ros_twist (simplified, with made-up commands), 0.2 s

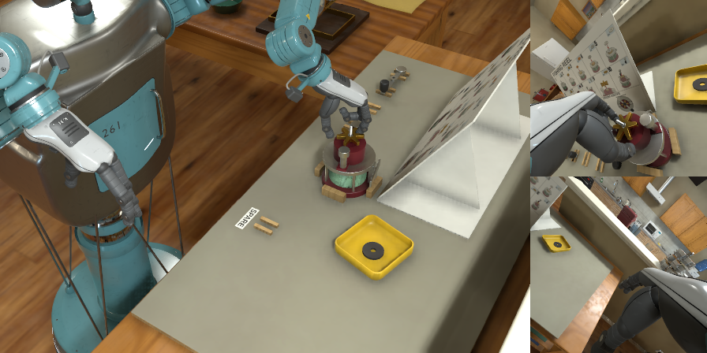R 433 -305 316, 0 0 -100, 100 0 0, 96, tips 15 -12 123, 21 106 124, 4 106 125. L 555 195 136, 0 0 -100, -81 -59 0, 26, tips 15 -19 124, 14 -76 125, 7 -43 74. Base. Camera 993 -702 944, -42 60 -68, 83 55 -3

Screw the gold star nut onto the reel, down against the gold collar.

right_twist: {linear: {x: 0.000, y: 0.000, z: 0.000}, angular: {x: 0.00, y: 0.00, z: 0.00}}
right_gripper: {position: 0.096}
right_thumb: {thumb_x: 0.000, thumb_y: 0.000, thumb_z: 0.000}
right_index: {index_x: 0.000, index_y: 0.000, index_z: 0.000}
right_middle: {middle_x: 0.000, middle_y: 0.000, middle_z: 0.000}
left_twist: {linear: {x: 0.020, y: -0.008, z: 0.000}, angular: {x: 0.00, y: 0.00, z: 0.02}}
left_gripper: {position: 0.027}
left_thumb: {thumb_x: 0.000, thumb_y: 0.000, thumb_z: 0.000}
left_index: {index_x: 0.001, index_y: -0.005, index_z: 0.000}
left_middle: {middle_x: 0.000, middle_y: 0.000, middle_z: 0.000}
cmd_vel: {linear: {x: 0.000, y: 0.000}, angular: {z: 0.00}}
